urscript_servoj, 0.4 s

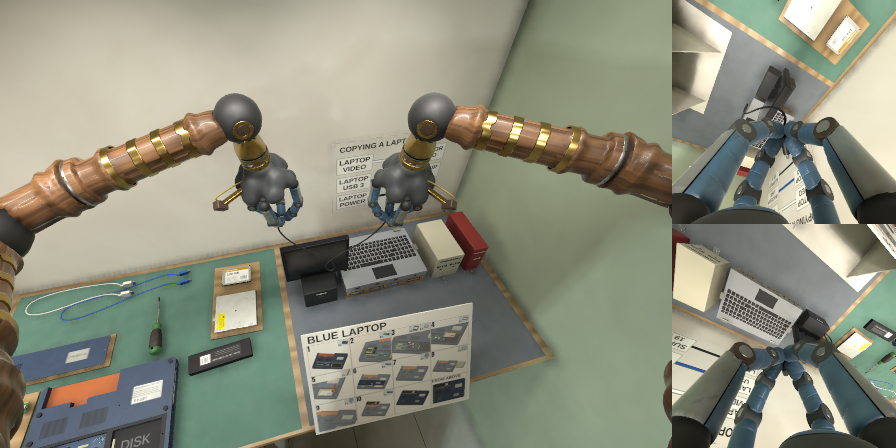R joints 46 87 -88 113 84 -83 -23, 658 -131 399, 12 12 -98, -1 99 12, 3, tips 0 -10 176, 12 -1 177, 2 12 177, -13 -2 179. L joints 46 78 -82 114 78 -92 -24, 657 138 399, 13 -12 -98, 1 99 -12, 8, tips 0 13 178, 12 0 177, 1 -15 178, -13 1 178. Torso joints 528. Base. Camera 118 1 952, 68 0 -73, 0 -100 0
servoj([0.7973, 1.5154, -1.5414, 1.9778, 1.4616, -1.4568, -0.3930]) # right
rq_move(251) # right
set_thumb([0.000, -0.010, 0.176]) # right
set_index([0.012, -0.001, 0.177]) # right
set_middle([0.002, 0.012, 0.177]) # right
set_ring([-0.013, -0.002, 0.179]) # right
servoj([0.7992, 1.3679, -1.4325, 1.9884, 1.3661, -1.6129, -0.4189]) # left
rq_move(244) # left
set_thumb([0.000, 0.013, 0.178]) # left
set_index([0.012, 0.000, 0.177]) # left
set_middle([0.001, -0.015, 0.178]) # left
set_ring([-0.013, 0.001, 0.178]) # left
set_torso([0.528])
set_base([0.000, 0.000, 0.0000])

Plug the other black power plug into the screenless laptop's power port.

rq_move(255) # right
set_thumb([0.000, -0.007, 0.174]) # right
set_index([0.004, 0.000, 0.173]) # right
set_middle([0.000, 0.005, 0.173]) # right
set_ring([-0.004, 0.000, 0.173]) # right
rq_move(255) # left
set_thumb([0.000, 0.012, 0.178]) # left
set_index([0.011, 0.000, 0.177]) # left
set_middle([0.000, -0.011, 0.177]) # left
set_ring([-0.010, 0.000, 0.177]) # left
set_base([0.000, 0.000, -0.0004])
